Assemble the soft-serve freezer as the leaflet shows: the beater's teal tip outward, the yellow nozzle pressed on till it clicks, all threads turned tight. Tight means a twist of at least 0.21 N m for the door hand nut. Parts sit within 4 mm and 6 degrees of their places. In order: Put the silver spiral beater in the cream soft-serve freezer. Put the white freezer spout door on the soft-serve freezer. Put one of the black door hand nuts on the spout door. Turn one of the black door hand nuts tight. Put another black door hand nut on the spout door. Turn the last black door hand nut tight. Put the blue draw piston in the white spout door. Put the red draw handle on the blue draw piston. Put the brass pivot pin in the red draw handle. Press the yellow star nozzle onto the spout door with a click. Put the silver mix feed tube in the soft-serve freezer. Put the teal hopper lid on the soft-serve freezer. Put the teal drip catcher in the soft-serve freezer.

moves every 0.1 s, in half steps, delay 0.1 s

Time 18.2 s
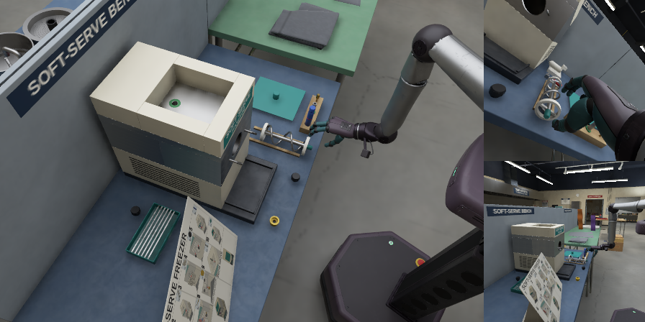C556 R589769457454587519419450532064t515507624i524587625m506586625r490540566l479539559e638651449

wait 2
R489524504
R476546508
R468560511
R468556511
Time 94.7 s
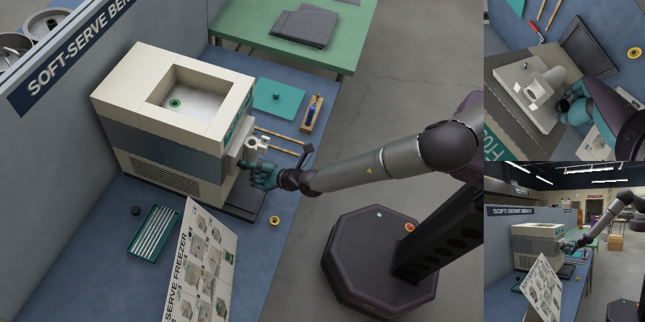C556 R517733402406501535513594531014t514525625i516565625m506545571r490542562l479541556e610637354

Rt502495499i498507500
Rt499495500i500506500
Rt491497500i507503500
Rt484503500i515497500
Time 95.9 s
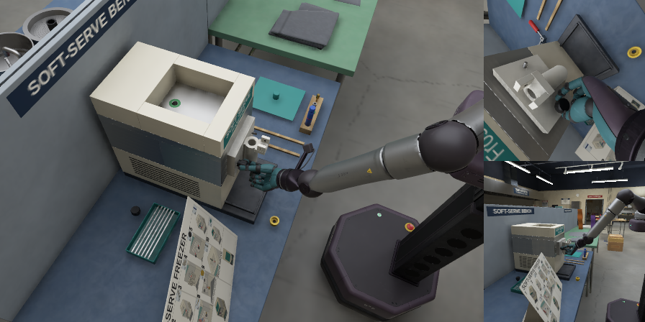C556 R516733402406501535512594531006t501531625i530559625m506545571r490542562l479541556e610637354

Rt515511497i492489494
Rt515512496i492488494
Rt515514496i492488495
Rt514515495i493486495
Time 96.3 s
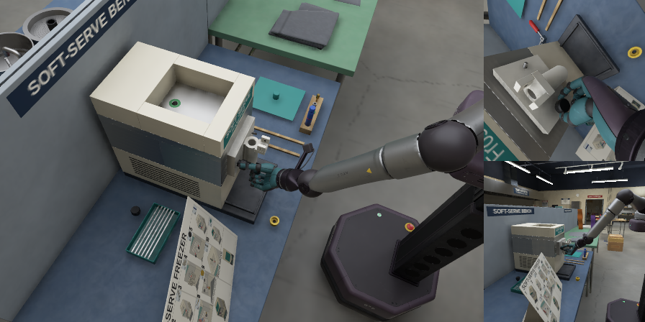C556 R516733402406501535512594531012t506527624i524563625m506545571r490542562l479541556e610637354

Rt513517495i495485495
Rt512518495
Rt505499500i498502500
Rt502495500i499505500
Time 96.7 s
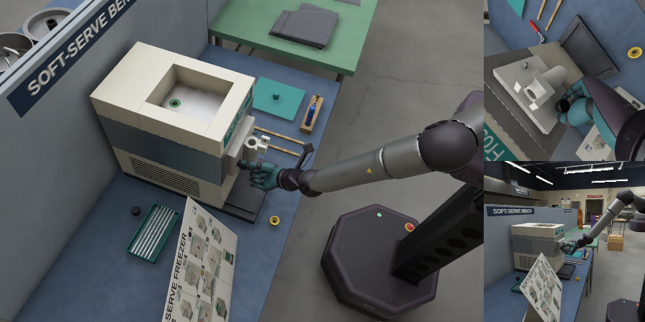C556 R516733402406501535512594531015t516525625i515566625m506545571r490542562l479541556e610637354

Ri499505500
Rt495496500i505503500
Rt487501500i512499500
Rt482506500i517494500
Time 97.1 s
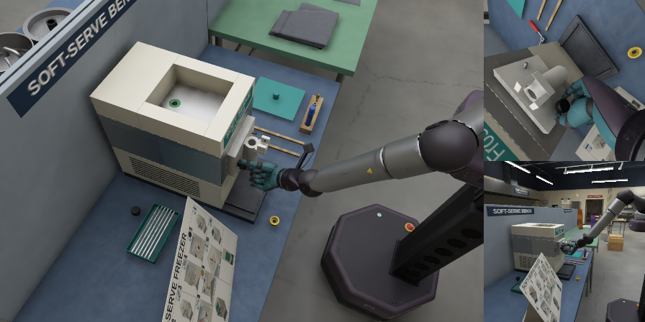C556 R516733402406501535512594531022t514521625i517571626m506545571r490542562l479541556e610637354

Rt483509500i514492500
Rt493510499i506491499
Rt505513499i497487497
Rt512516498i491484495
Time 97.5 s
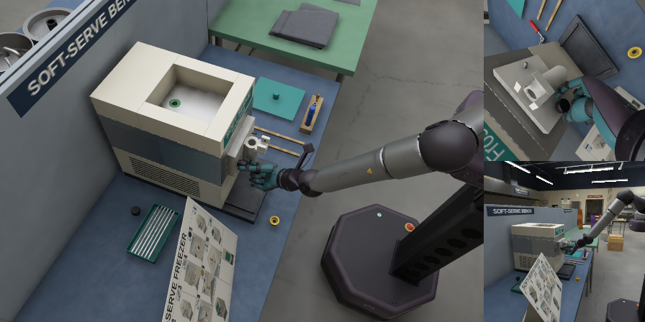C556 R516733402406501535512594531008t497530624i533561625m506545571r490542562l479541556e610637354

Rt515511500
hold
Rt515510499i493489496
Rt514511497i492489495
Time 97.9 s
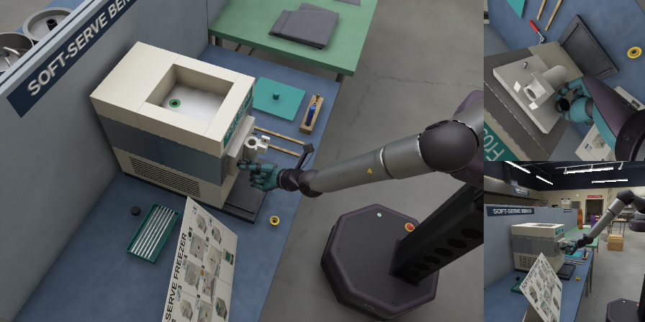C556 R516733402406501535512594531007t501530625i530559625m506545571r490542562l479541556e610637354

Rt514512496i491489495
Rt515514495i492488494
Ri493487495
Rt513517495i494486495
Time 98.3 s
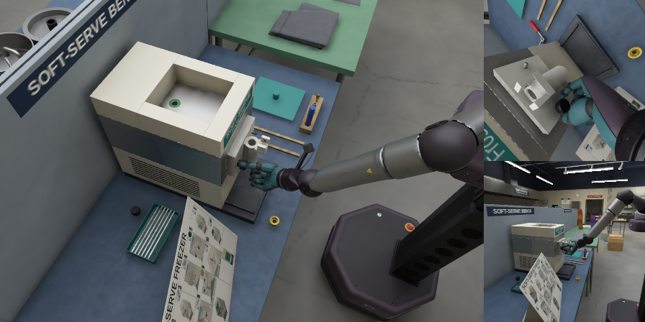C556 R516733402406501535512594531013t509526625i523563625m506545571r490542562l479541556e610637354

hold
Rt504500499i496502500
Rt501497499i498504500
Rt499495500i498506500
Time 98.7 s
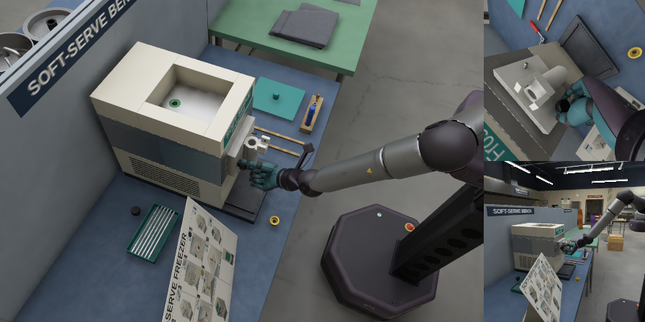C556 R516733402406501535512594531016t518525624i516566625m506545571r490542562l479541556e610637354

Rt496496500i501504500
Rt490498500i509501500
Rt483504500i516496500
Rt482508500i517492500
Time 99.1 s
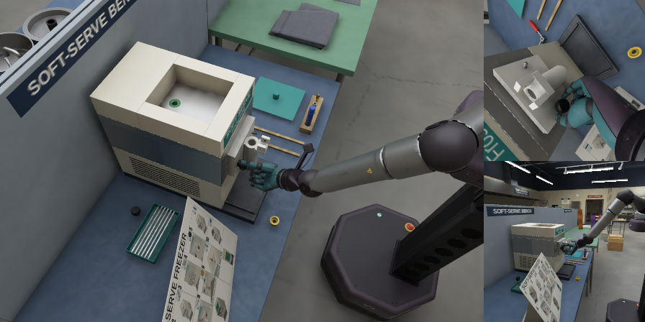C556 R516733402406501535512594531022t511521624i520570626m506545571r490542562l479541556e610637354

Rt489510500i509491500
Rt501512500i500489499
Rt510515499i492485496
Rt513516498i491484495
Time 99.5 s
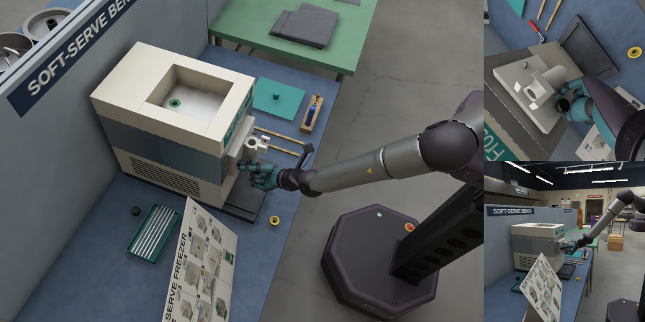C556 R516733402406501535512594531006t498531625i532559625m506545571r490542562l479541556e610637354

Rt514510499i493489496
Rt515510499
Rt515510498i492490495
Rt515512497
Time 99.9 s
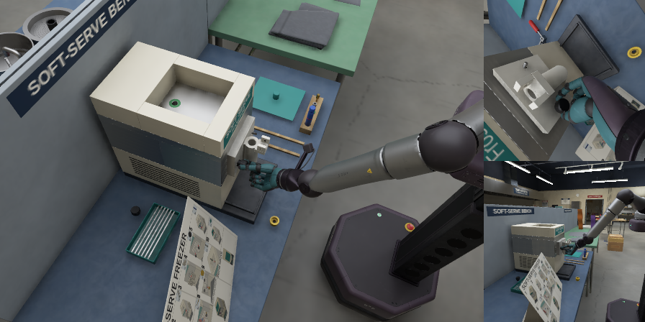C556 R516733402406501535512594531007t502530625i529559625m506545571r490542562l479541556e610637354

Rt515513496i492489494
Rt515514495i493487494
Rt514516495i493487495
Rt512517495i495485495
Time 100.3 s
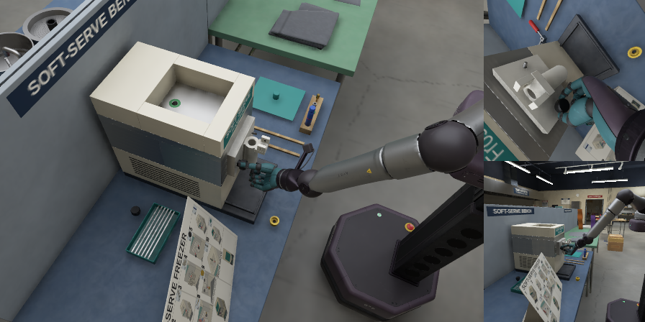C556 R516733402406501535512594531013t510526624i521564625m506545571r490542562l479541556e610637354

hold
Rt503498500i498503500
Rt501494500i499506500
Rt500494500
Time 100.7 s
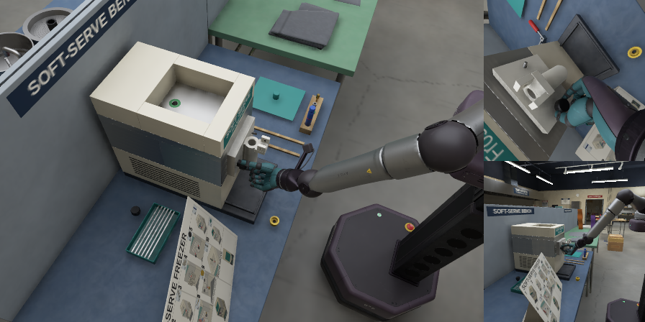C556 R516733402406501535512594531016t516525625i515567625m506545571r490542562l479541556e610637354

Rt494497500i506503500
Rt486502500i513498500
Rt481507500i517493500
Rt486510500i513491500
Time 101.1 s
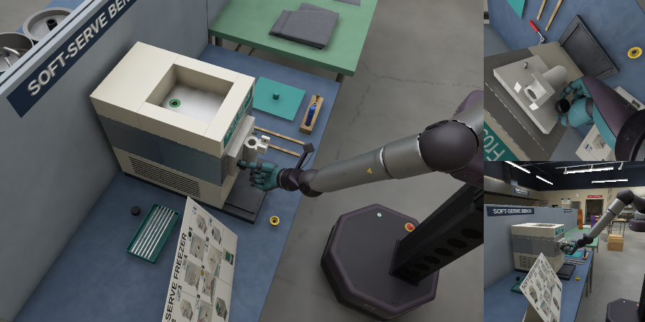C556 R516733402406501535512594531021t507522625i524569626m506545571r490542562l479541556e610637354

Rt495511499i504490499
Rt507514499i495487497
Rt513516498i491484495
Rt515510499i493489496
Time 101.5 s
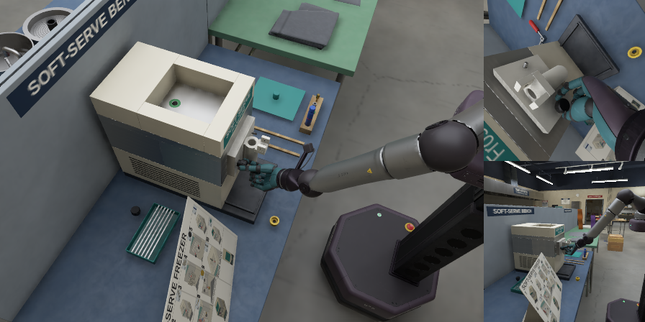C556 R516733402406501535512594531004t499532625i531558625m506545571r490542562l479541556e610637354

hold
Rt514510498i493490495
Rt514511497i492490495
Rt514512496i491489495
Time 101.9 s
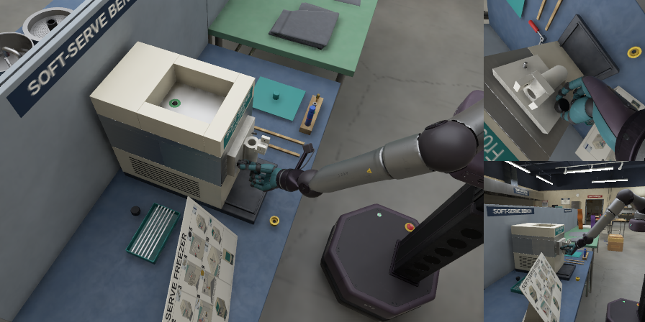C556 R516733402406501535512594531007t503530625i529559625m506545571r490542562l479541556e610637354

Rt515513496i492489495
Rt514515495i493487495
Rt513517495i495486495
hold
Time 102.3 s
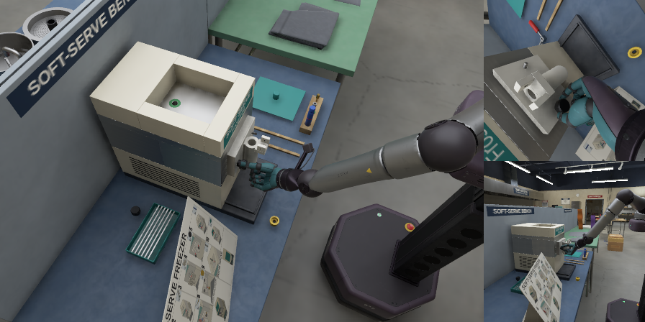C556 R516733402406501535513594531014t511526625i519564625m506545571r490542562l479541556e609637354

Rt504499500i497502500
Rt502496499i498505500
Rt501495500i499506500
R502498501t496496500i503504500
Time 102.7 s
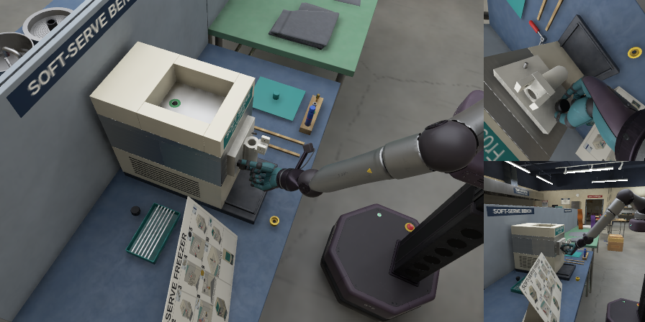C556 R516733402406501535512594531018t516523624i515568625m506545571r490542562l479541556e610637354

Rt489499500i511500500
Rt483505500i517495500
Rt483509500i515492500
Rt491510500i507491500
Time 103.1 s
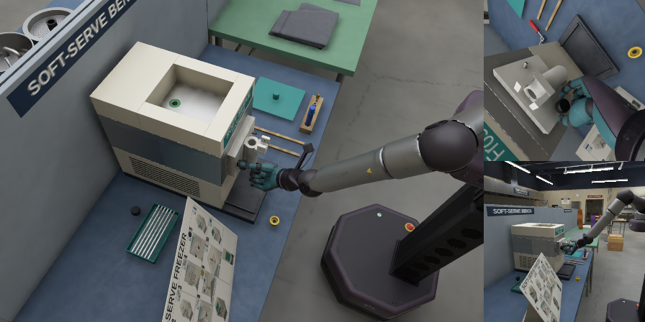C556 R516733402406501535512594531019t503523625i528568626m506545571r490542562l479541556e610637354

Rt503513499i499488498
Rt511516499i492484496
Rt513515498i491485495
Rt514509499i492489496
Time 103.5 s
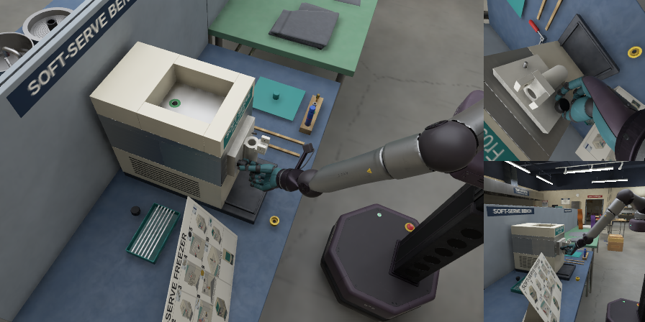C556 R516733402406501535512594531005t499532625i531558625m506545571r490542562l479541556e610637354

Rt515510499
Rt515510498i493489495
Rt515512497i493489495
Rt515513496i492488494
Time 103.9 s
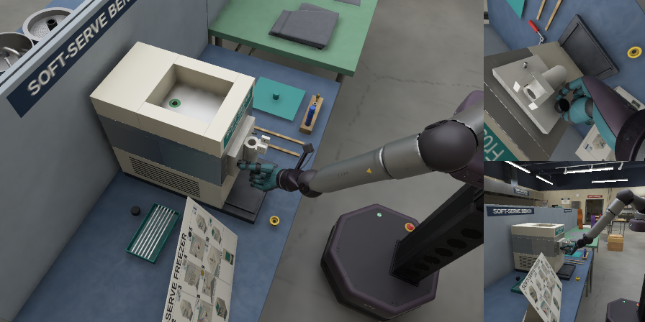C556 R516733402406501535512594531009t503529625i528561626m506545571r490542562l479541556e609637354

Rt515514495i492487494
Rt514516495
Rt513517495i496485495
hold
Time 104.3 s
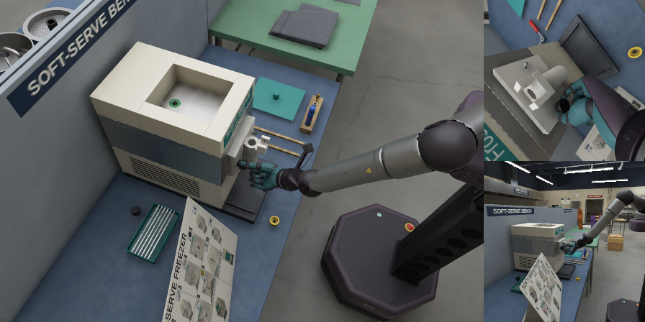C556 R516733402406501535512594531014t512526624i518565625m506545571r490542562l479541556e609637354

Rt504497500i497503500
Rt502494500i498505500
Rt498495500i500505500
Rt491497500i507502500
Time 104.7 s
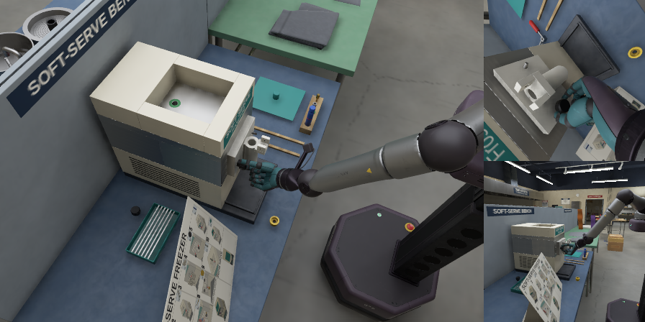C556 R516733402406501535512594531020t517522625i515569625m506545571r490542562l479541556e609637354

Rt484503500i514497500
Rt482508500i517492500
Rt488510500i512491500
Rt498512500i502490499
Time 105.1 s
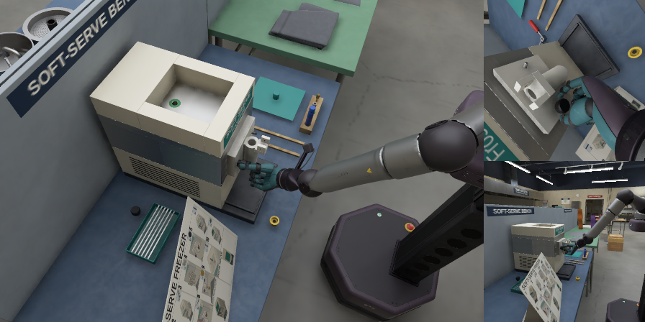C556 R516733402406501535512594531016t499525625i531566626m506545571r490542562l479541556e610637354

Rt509515499i494486497
Rt513516498i491484495
Rt515510499i493488496
Ri492489496
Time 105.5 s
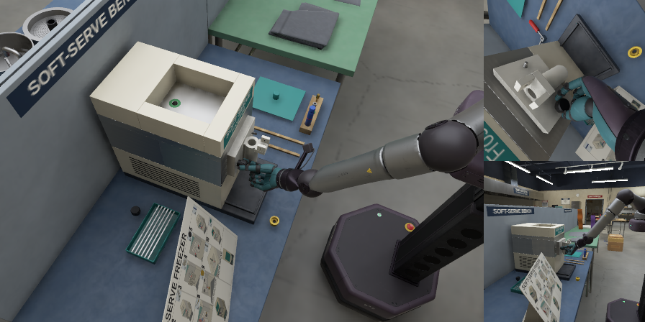C556 R516733402406501535512594531004t499532625i531558625m506545571r490542562l479541556e610637354

Rt515510498i492489495
Rt514512497i491489495
Rt514514496i492489494
Rt514515495i492488494
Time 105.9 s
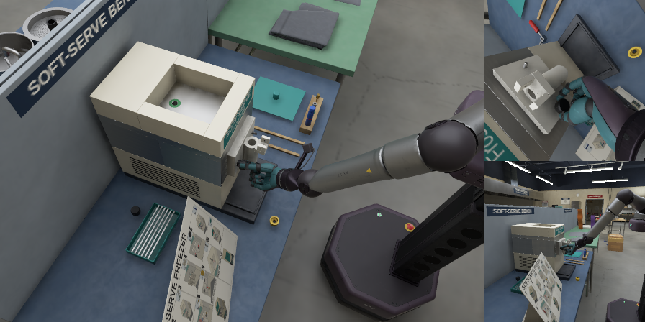C556 R516733402406501535512594531011t505527625i526561626m506545571r490542562l479541556e609637354

Rt513517494i494487494
Rt512518494i495485495
hold
Rt502498500i497502500
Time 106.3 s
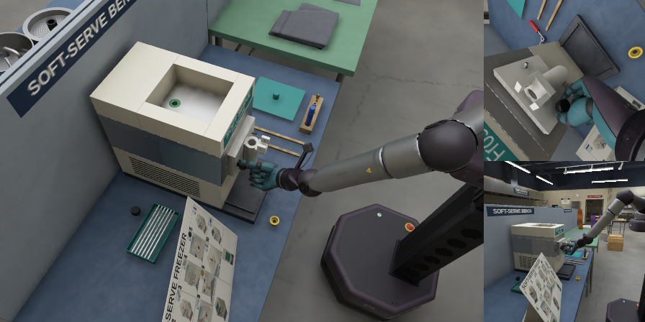C556 R516733402406501535512594531014t517526624i516565625m506545571r490542562l479541556e609637354

Rt499495500i499505500
Rt498494500i499506500
Rt493496500i504504500
Rt486501500i512499500
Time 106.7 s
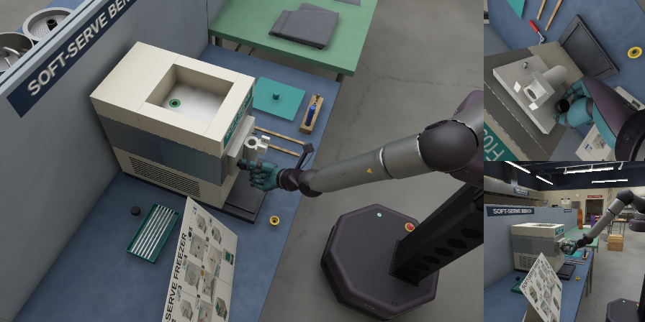C556 R516733402406501535512594531021t517521624i515570625m506545571r490542562l479541556e610637354

Rt481506500i517494500
Rt484509500i515492500
Rt494510499i506490499
Rt506514499i497487497
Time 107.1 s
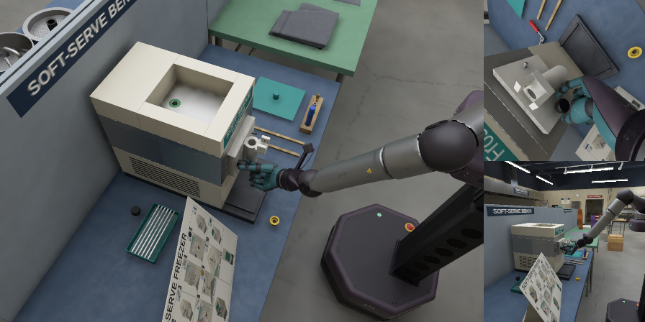C556 R516733402406501535512594531013t497526625i533565626m506545571r490542562l479541556e610637354

Rt512516498i491484495
Rt515510500
Ri493490497
Rt514509499i492490496
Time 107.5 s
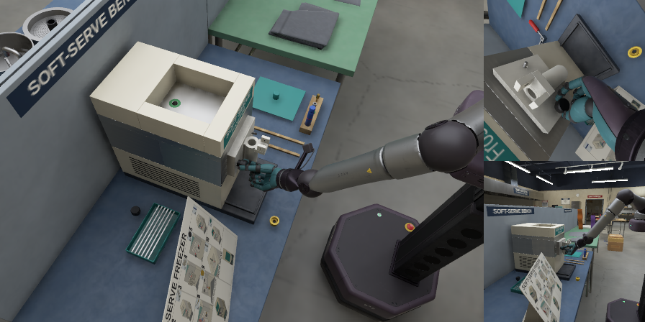C556 R516733402406501535512594531005t500531625i530558625m506545571r490542562l479541556e610637354

Rt514511497
Rt514512496i492489495
Rt514514495i493488494
Rt514515495i493488494
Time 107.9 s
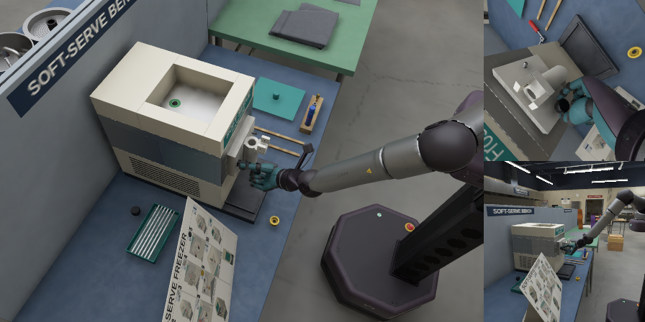C556 R516733402406501535512594531011t506527625i525562625m506545571r490542562l479541556e610637354

Rt513516495i494486495
Rt511517495
Rt505499500i497502501
Rt502496500i498504500
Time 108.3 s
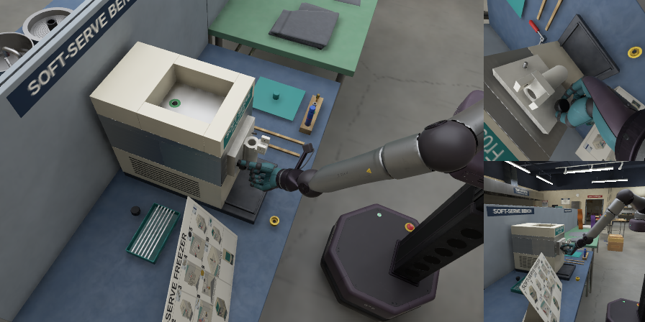C556 R516733402406501535512594531014t515526624i515565625m506545571r490542562l479541556e609637354

Rt501494500i499506500
Rt498496500i502504500
Rt490499500i509501500
Rt483504500i515496500
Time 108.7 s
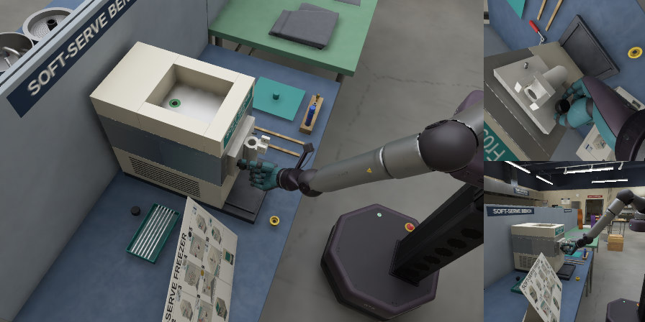C556 R516733402406501535512594531022t515521624i516571626m506545571r490542562l479541556e610637354

Rt482509500i516492500
Rt490510500i510491500
Rt501512499i501489498
Rt510515499i493485496
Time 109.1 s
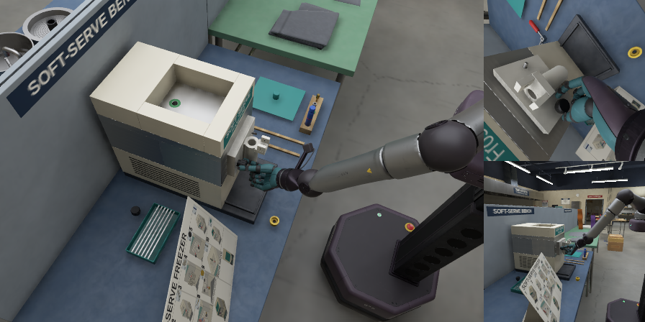C556 R516733402406501535512594531010t497529625i533562626m506545571r490542562l479541556e610637354

Rt513516498i491484495
Rt514510499i493489496
Ri492490496
Rt514510498i491490495
